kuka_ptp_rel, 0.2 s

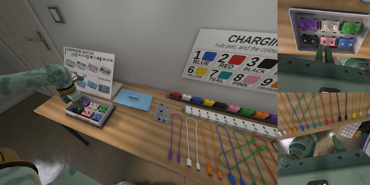R joints 121 108 -95 135 140 -127 74, 304 -439 931, 1 0 -100, 0 -100 0, 56. L joints 122 93 -117 122 115 -100 52, 380 438 841, 0 1 -100, -16 -99 -1, 8. Torso joints 220. Base. Camera 196 28 1256, 67 24 -70, 34 -94 0

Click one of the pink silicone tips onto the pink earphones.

R: PTP_REL {A1 0.00, A2 0.05, A3 0.04, A4 0.05, A5 0.04, A6 -0.03, A7 0.02}
L: PTP_REL {A1 -1.86, A2 -0.53, A3 -1.27, A4 -0.51, A5 -3.07, A6 3.75, A7 -1.36}
L: GRIP(5.9)
